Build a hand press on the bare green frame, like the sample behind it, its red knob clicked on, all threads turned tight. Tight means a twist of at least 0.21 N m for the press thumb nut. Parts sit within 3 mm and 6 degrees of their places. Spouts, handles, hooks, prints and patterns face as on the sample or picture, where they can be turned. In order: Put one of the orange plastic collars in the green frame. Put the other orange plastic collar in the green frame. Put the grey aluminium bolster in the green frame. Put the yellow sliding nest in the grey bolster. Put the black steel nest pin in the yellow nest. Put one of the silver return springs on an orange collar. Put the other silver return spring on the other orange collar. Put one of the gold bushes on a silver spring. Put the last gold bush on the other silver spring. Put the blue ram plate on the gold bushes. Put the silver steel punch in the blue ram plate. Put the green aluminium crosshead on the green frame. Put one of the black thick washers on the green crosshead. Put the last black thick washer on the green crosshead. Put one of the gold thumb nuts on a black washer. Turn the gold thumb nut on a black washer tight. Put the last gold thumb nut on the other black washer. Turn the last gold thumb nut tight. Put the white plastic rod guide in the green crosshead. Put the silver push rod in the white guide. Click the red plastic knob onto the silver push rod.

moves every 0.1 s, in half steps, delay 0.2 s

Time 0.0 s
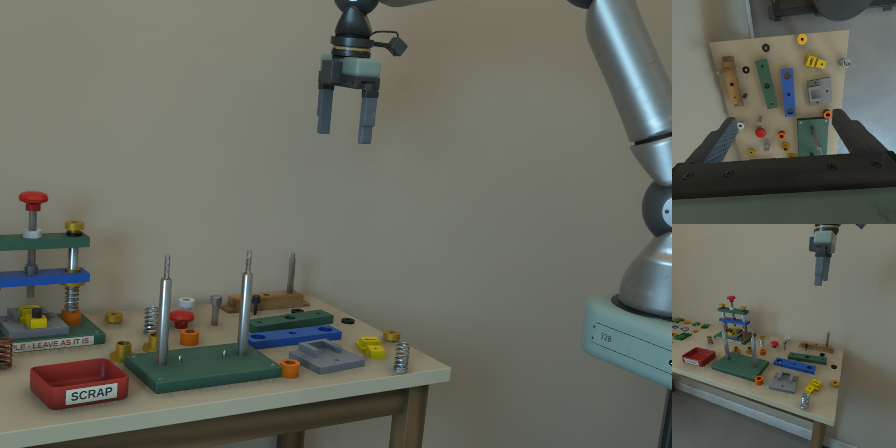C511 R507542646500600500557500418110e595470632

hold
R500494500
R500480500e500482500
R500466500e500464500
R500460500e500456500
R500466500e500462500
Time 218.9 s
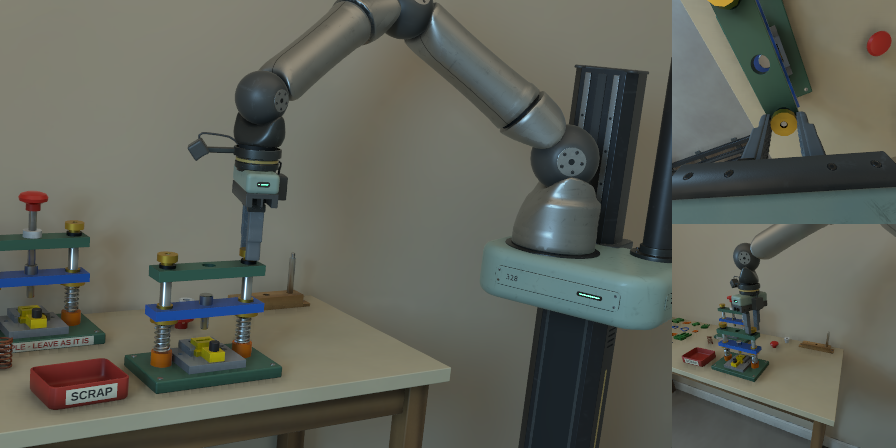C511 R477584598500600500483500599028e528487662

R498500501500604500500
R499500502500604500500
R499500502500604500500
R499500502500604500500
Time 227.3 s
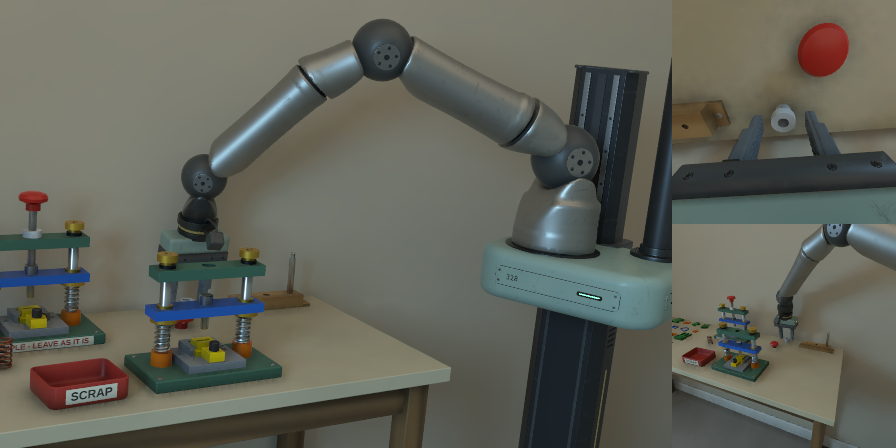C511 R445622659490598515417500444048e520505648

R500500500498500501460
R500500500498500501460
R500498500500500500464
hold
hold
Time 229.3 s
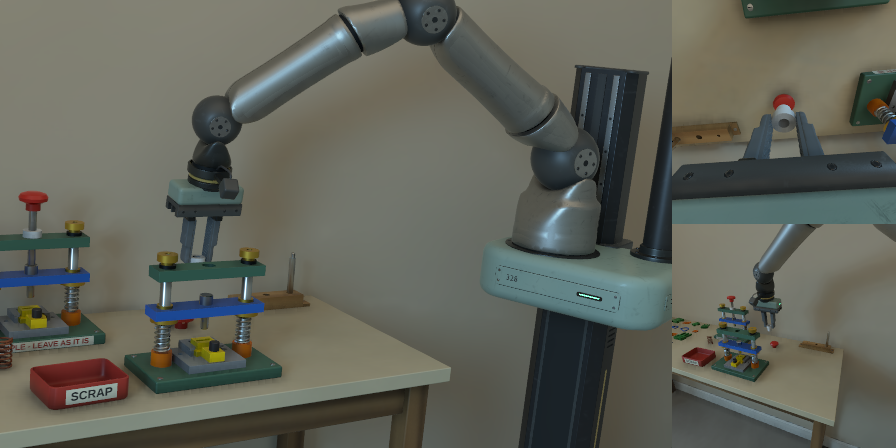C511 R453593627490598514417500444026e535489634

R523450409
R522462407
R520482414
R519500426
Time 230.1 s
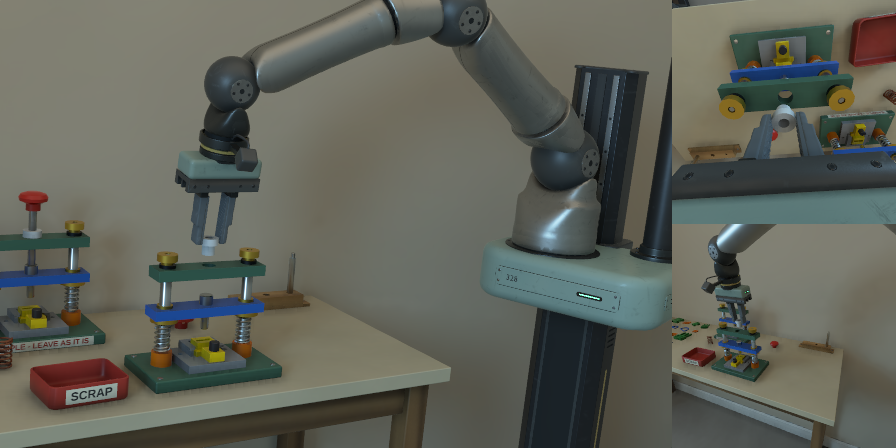C511 R462579591490598514417500444026e544490620

hold
hold
hold
R498502501
R498506501
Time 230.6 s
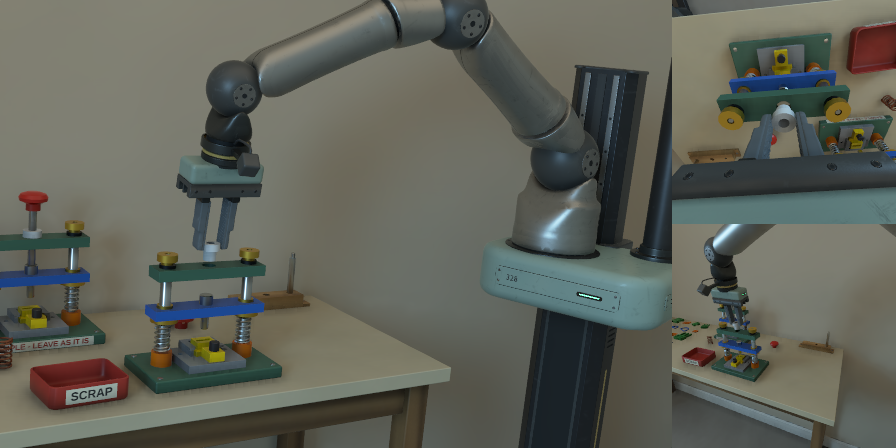C511 R463580589490599514417500444026e544490619

R500510500
R500512500
R500512500
R500510500
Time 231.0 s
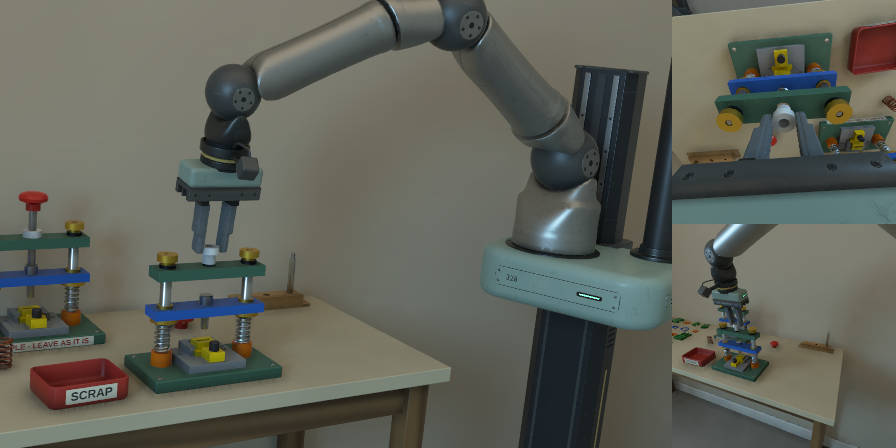C511 R463582589490599514417500444026e544491619

hold
hold
R500510500
R500516500
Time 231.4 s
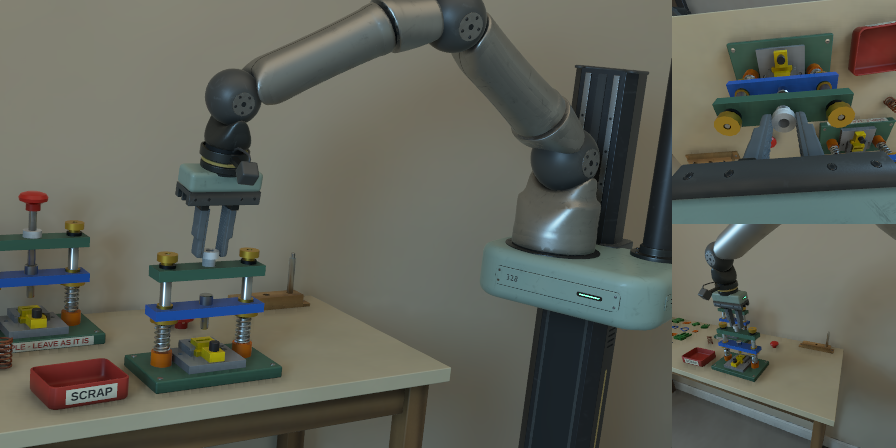C511 R463583589490598514417500444026e544491619

R500520500
R500520500
R500518500
hold
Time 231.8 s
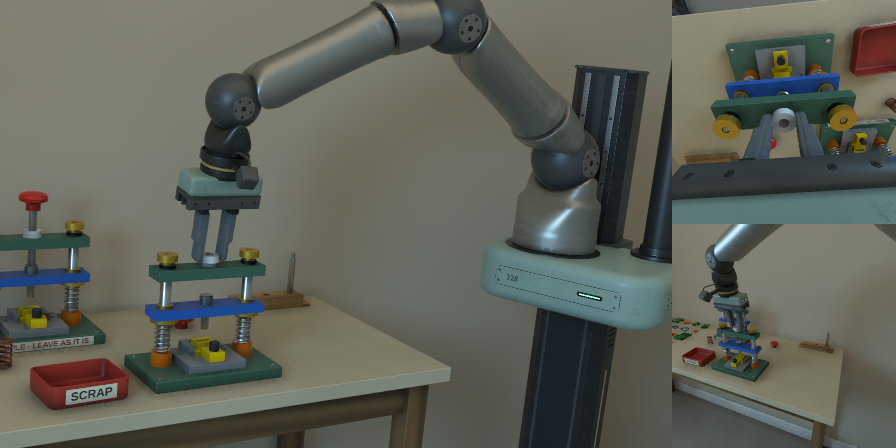C511 R463585590490598514417500444026e543492618

hold
hold
R500506500
R500502500
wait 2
R500502500500500500514
hold
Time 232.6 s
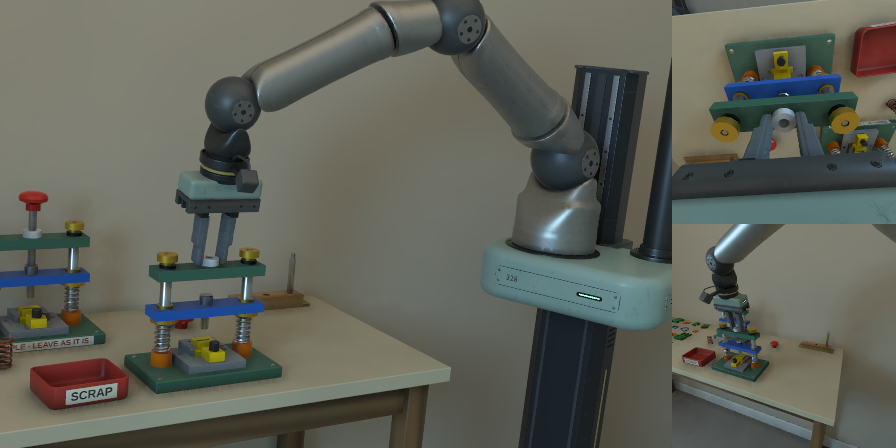C511 R463585590490598514417500444026e543492618

hold
hold
R499492502
R498480509
R498474530
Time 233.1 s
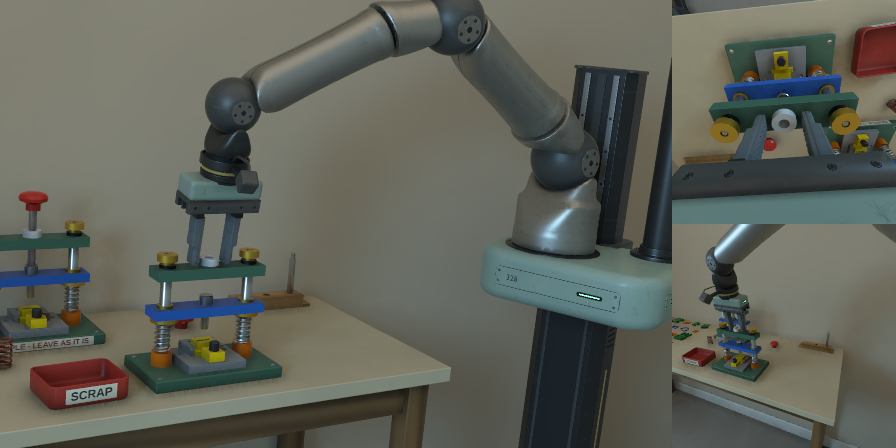C511 R463586590490598514417500444040e543492618

R498476561
R503484586
R514496598
R523506599502500501500
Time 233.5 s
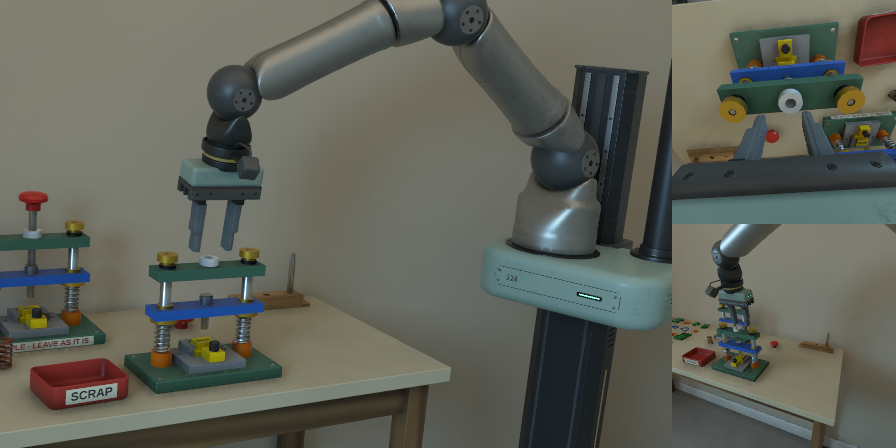C511 R462581599490598514417499444040e545485624

R529512600e516458543
R533518599e514462544
R533520599502500501500e513468540
R535522596
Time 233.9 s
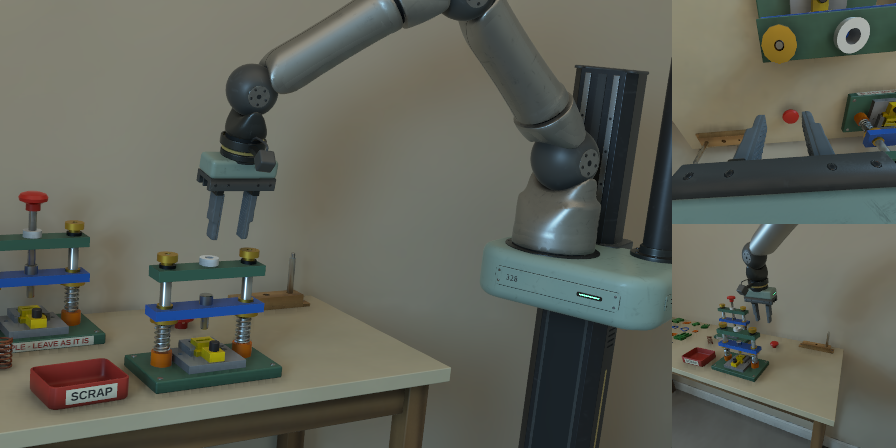C511 R467582618489598515417499444040e548478631

R535522596
R535522598
R533522597502500499500
R531522597
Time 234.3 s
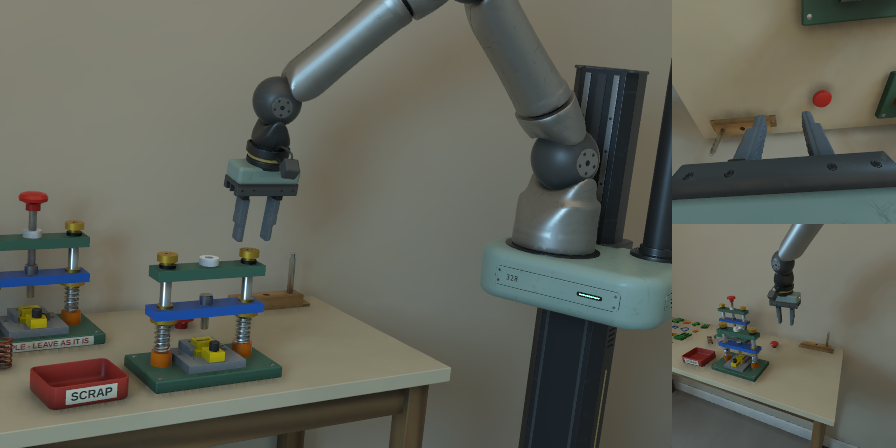C511 R475587642488598516417499444040e551470642

R531524597
R531522597
R528522596502500501500
R526520588
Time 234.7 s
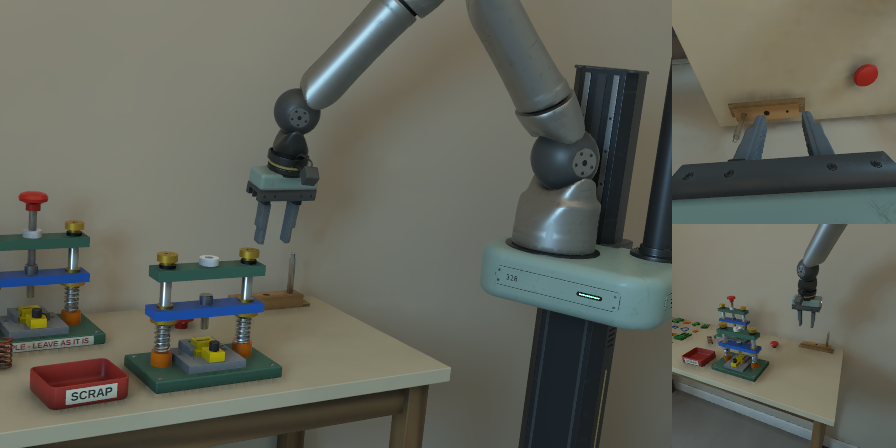C511 R482592664488598516417500444040e550468651

R523518577
R517514562
R512510544
R507506525
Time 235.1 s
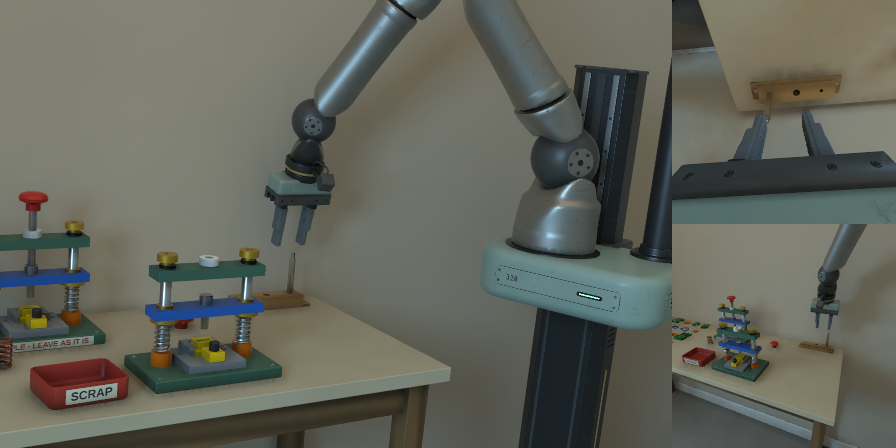C511 R488596682488598517417500444040e548468659

R503502510
hold
hold
R500516500500502500491
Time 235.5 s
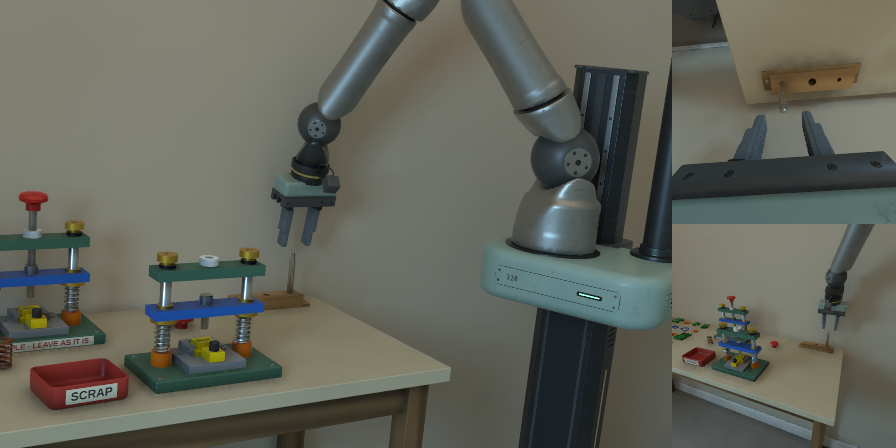C511 R489598687488598517417500444040e548468661

R500532500
R500542500
R500542500
R500536500499500498500
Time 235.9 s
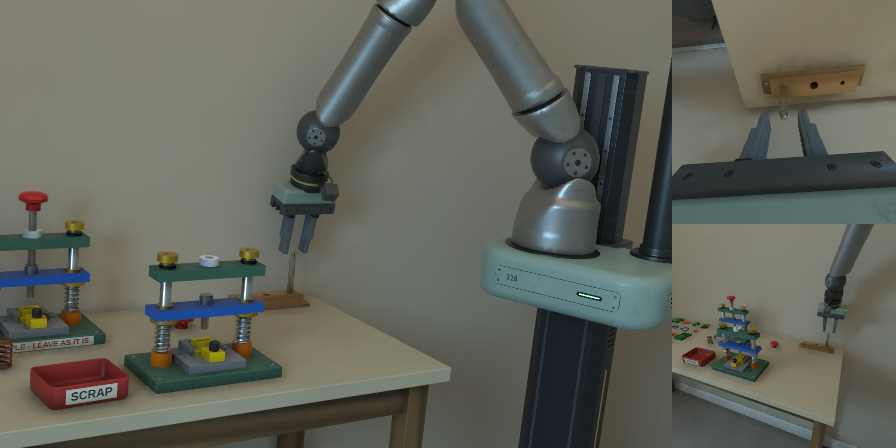C511 R489603687488598518417500444031e544471661

R499526498
R500512500
R500504500
hold
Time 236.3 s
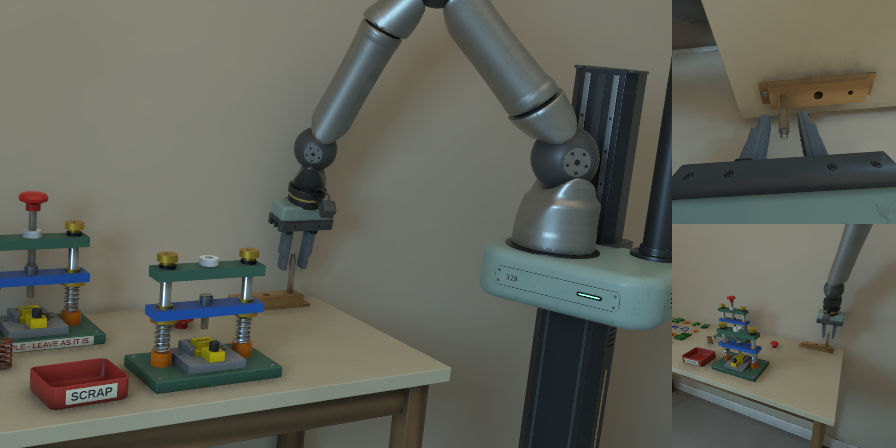C511 R489609687489598517417500444031e540474661

hold
hold
R500500500499500502468
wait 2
R500500500
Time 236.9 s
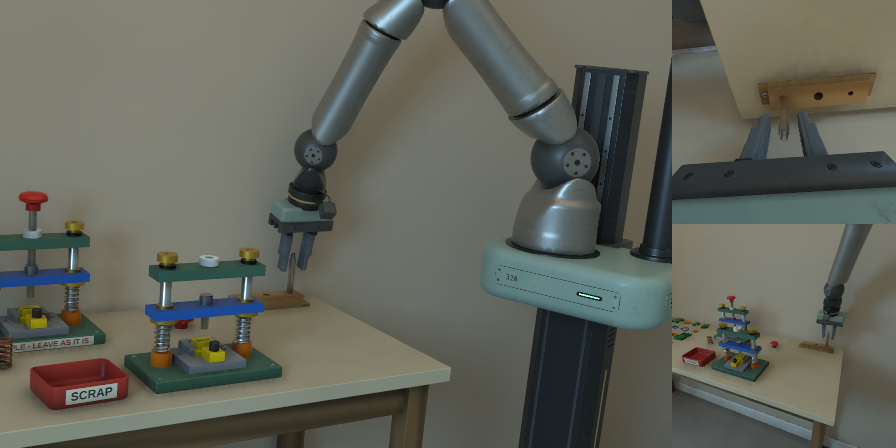C511 R489609687488598517417499444012e540474661

hold
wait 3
R500482500
R499464496501500498500
R495456481
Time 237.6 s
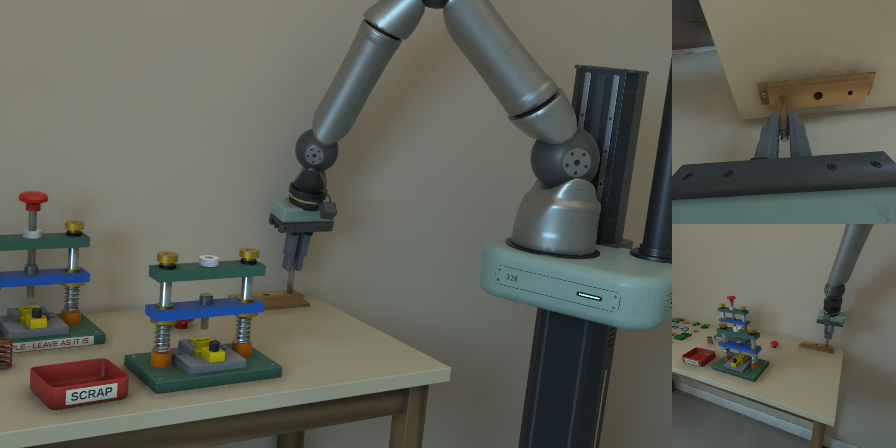C511 R489609687488598517417499444010e541473661

R489456461
R483452438e530480473
R478448421e530482467
R476450413
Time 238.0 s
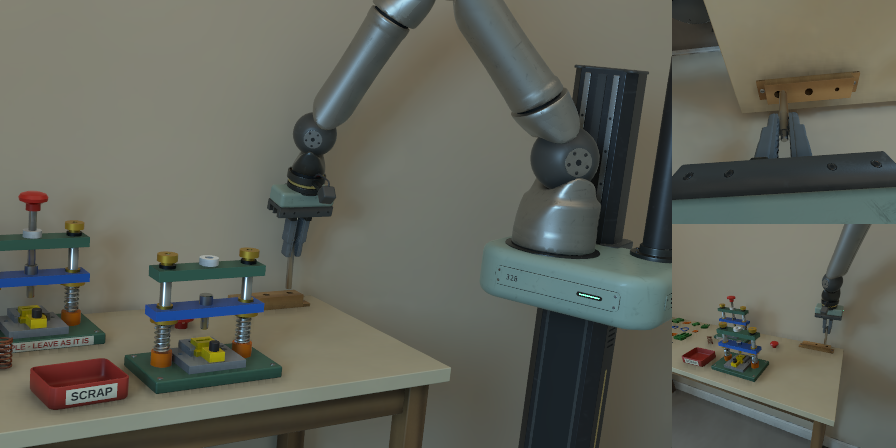C511 R487599681489598517417500444010e547469657

R475452409
R475454407
R475456407
R475458407
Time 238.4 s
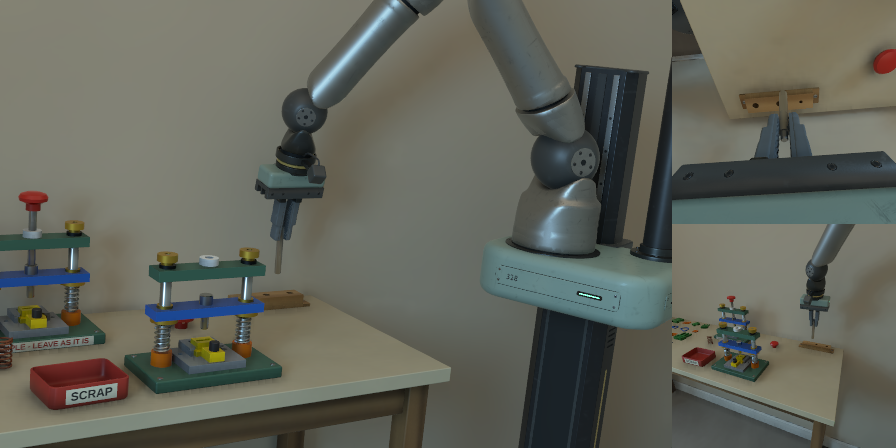C511 R482588662489598517417500444010e553467648

R475460407
R475462407
R476464405
R476466405
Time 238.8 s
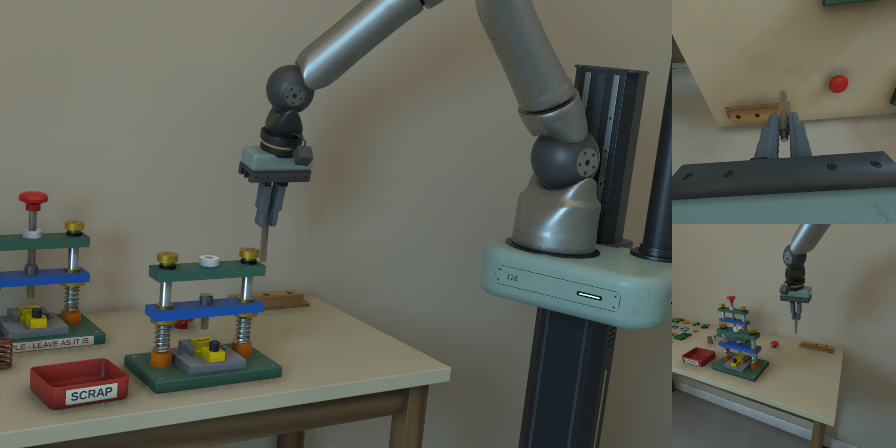C511 R477579641489598518417501444010e555468640

R474466405
R474466405
R476468403
R476472403
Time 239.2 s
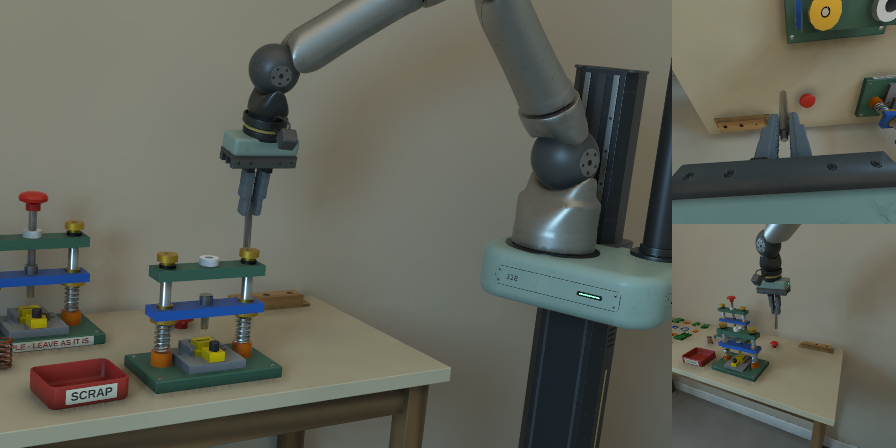C511 R471571620489598518417501445010e554472632

R474476405
R475484416
R479492429
R484500450
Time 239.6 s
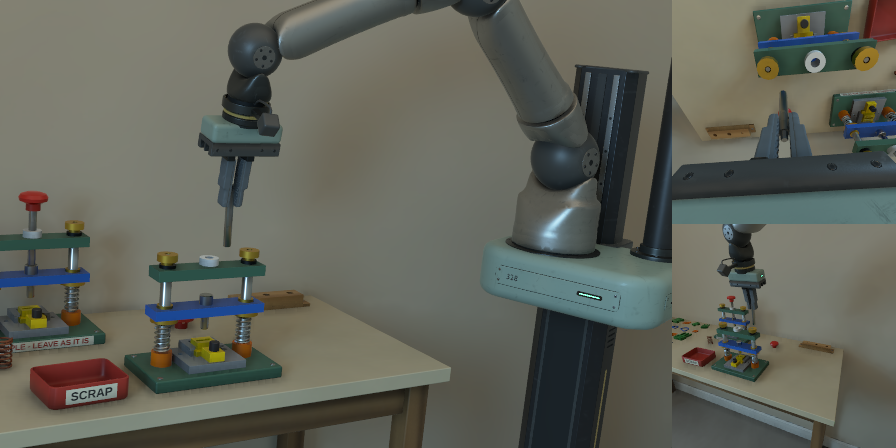C511 R466565599489598518417501444010e550481624

R489506468
R494506485
hold
hold
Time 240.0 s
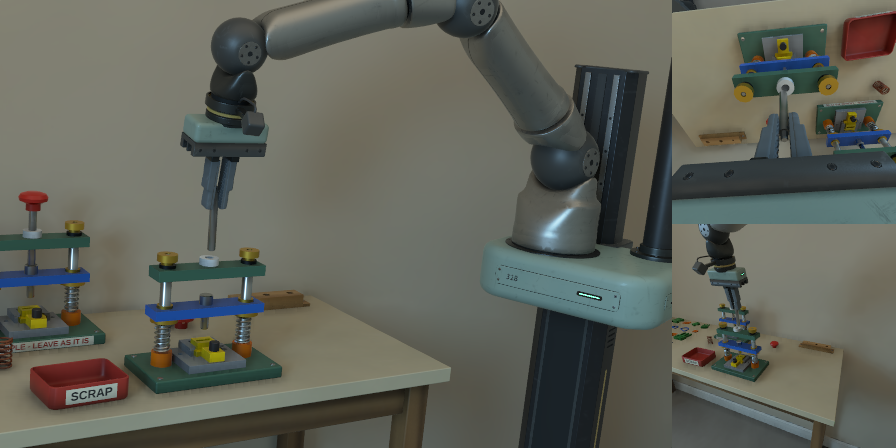C511 R463566590489598518417501444010e547486620

hold
hold
R501508502500498500500
R502514501
R502516499
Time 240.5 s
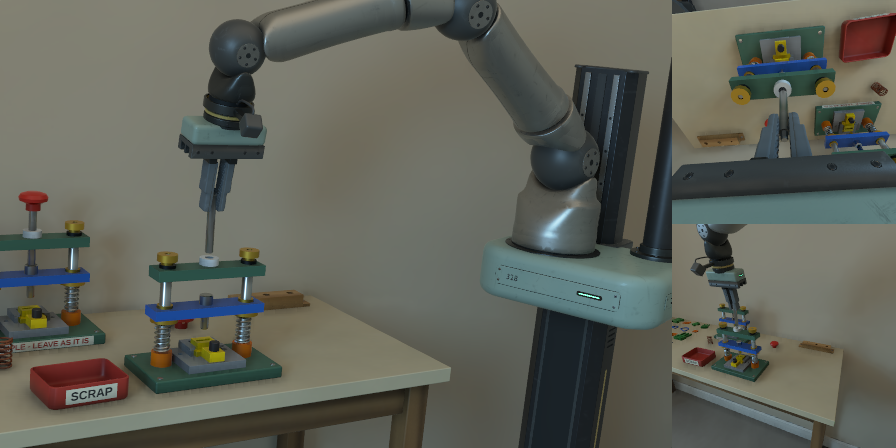C511 R463566589489598517417500444010e547486620

R500514500499500502500
hold
R500502500500500500500
hold
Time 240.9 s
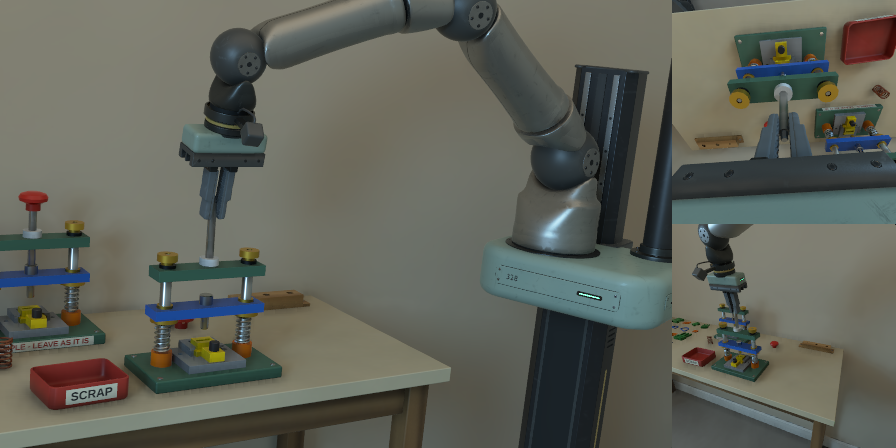C511 R463569589488598517417499444010e547486620

hold
R501514502
R501532502
R500544500
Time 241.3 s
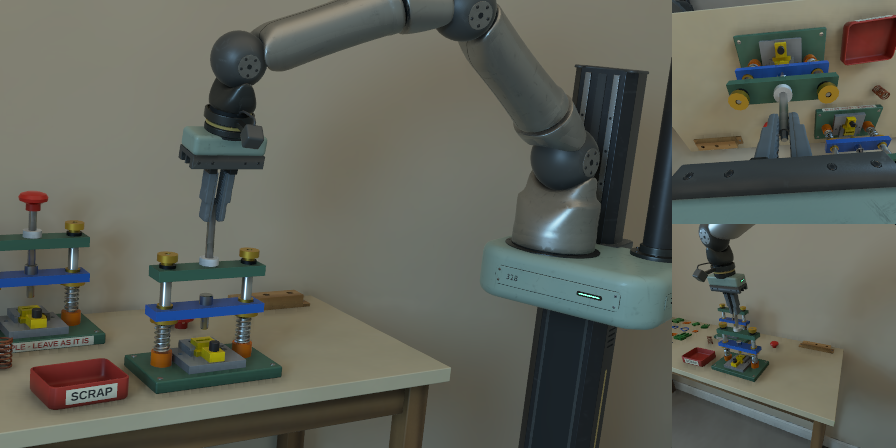C511 R463570589488598517417500444010e547487619

R500546500
R500538500
R500526500
hold
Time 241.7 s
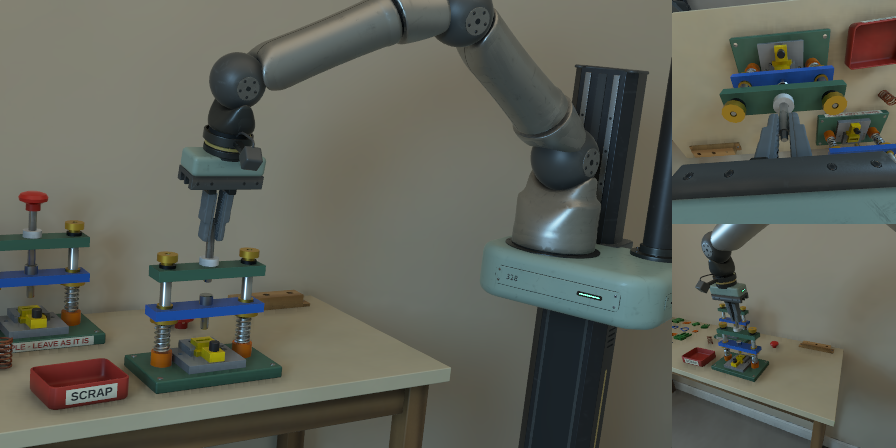C511 R463579590488598517417500444010e545490618

R500502500
hold
hold
R498500501500500500540
R498500501500500500540
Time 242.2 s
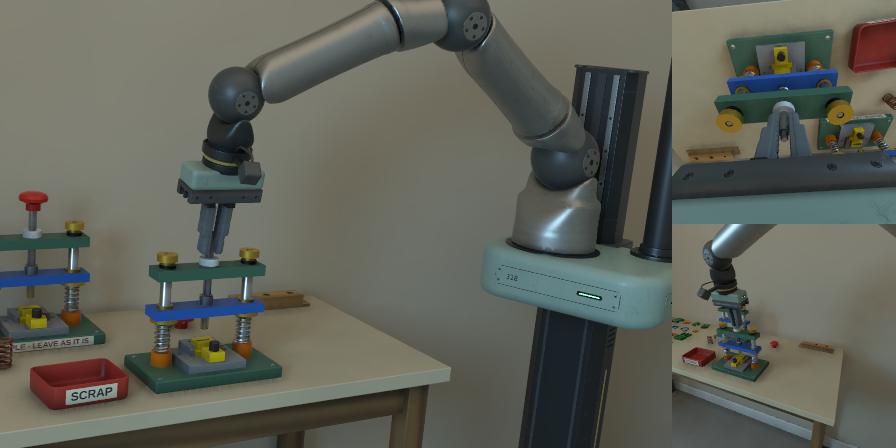C511 R463582590488598517417500444010e545491618

R500500500500500500536
hold
hold
hold
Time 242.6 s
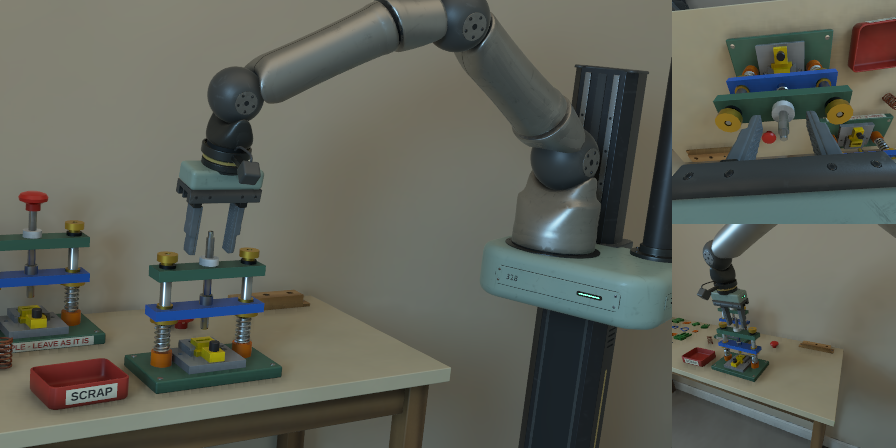C511 R463582590488598517417500444064e545491618

R502490499
R503472495
R503464497
R501468504
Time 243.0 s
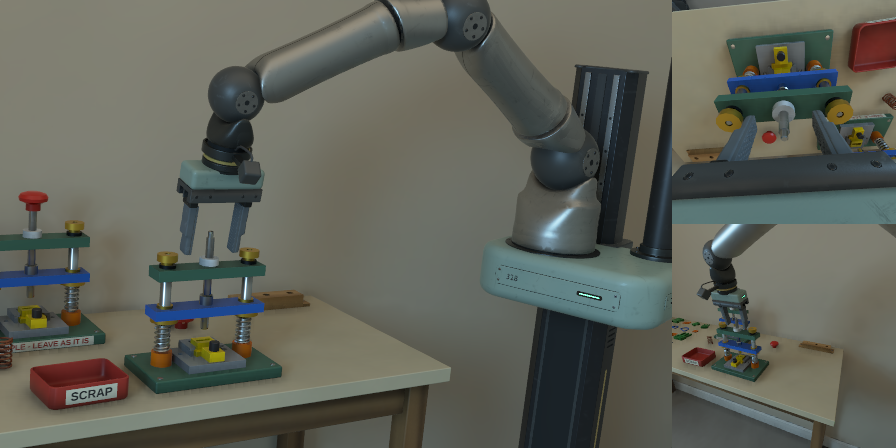C511 R463581590488598517417500444064e545490618

R494486522498500499500e496488522
R484510548495500497500e484490531
R477534568495500495500e475496536
R474552578493500496500
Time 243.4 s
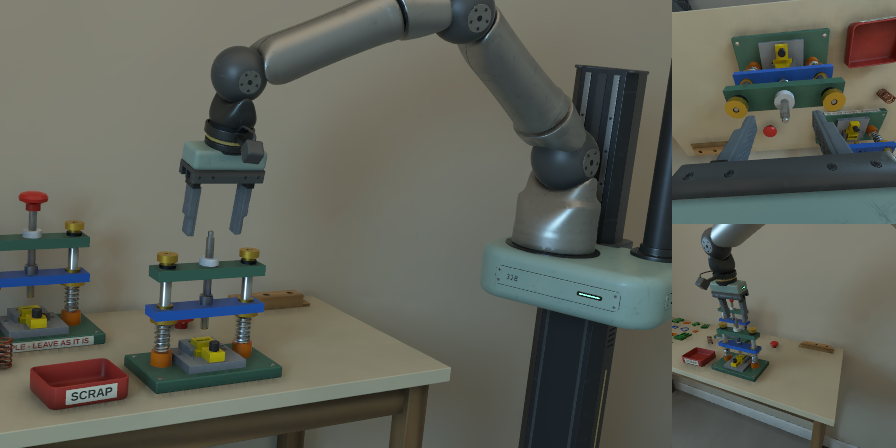C511 R462575592489598515417499444064e545487622

R474564578492500494500
R475570577492500494500
R476574573490500494500
R478574570490500494500
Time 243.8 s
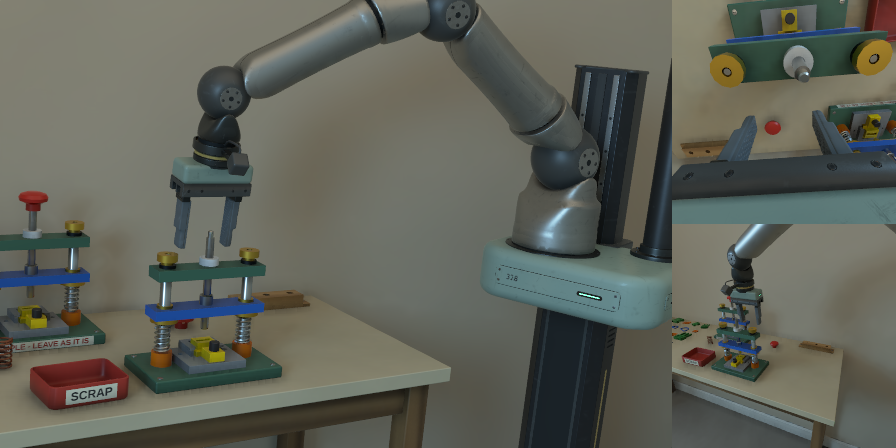C511 R457587609493599510417500444064e537489630

R476574573492500494500
R476574571492500494500
R477568568493500496500
R479558560495500497500
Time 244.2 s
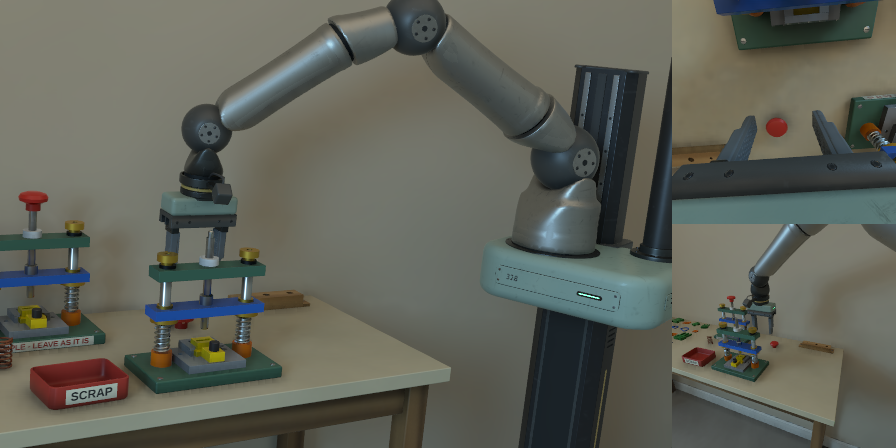C511 R452603625497600504417500444064e526497640

R484544546
R489530534498500501500
R493518521
hold
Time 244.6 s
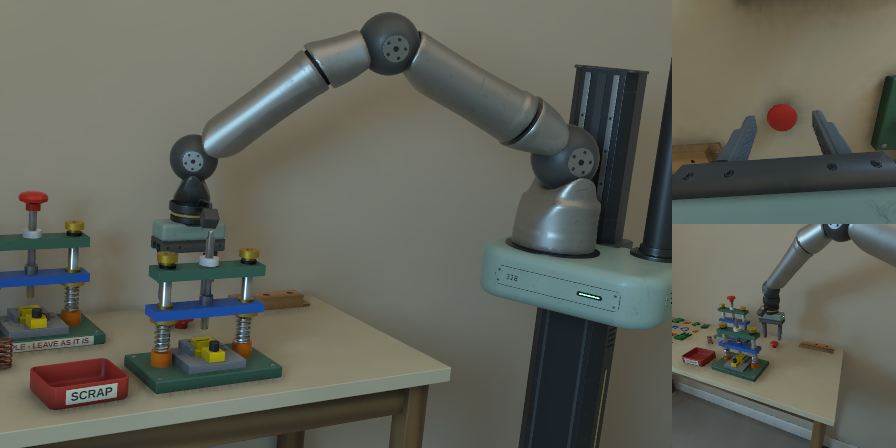C511 R447615637499600500417500444064e521504646

R500502500
hold
hold
hold
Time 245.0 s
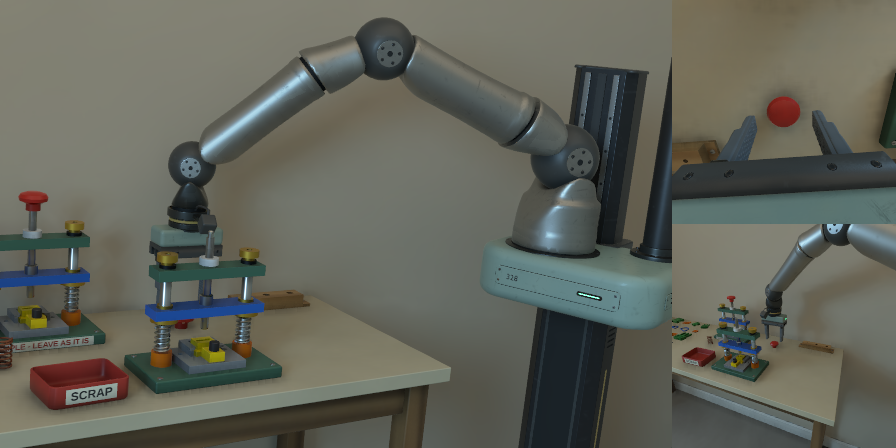C511 R447617639499600500417499444064e520505647

R500516500499500498500
R499534498
R499538498499502498500
R500528500
R501516502
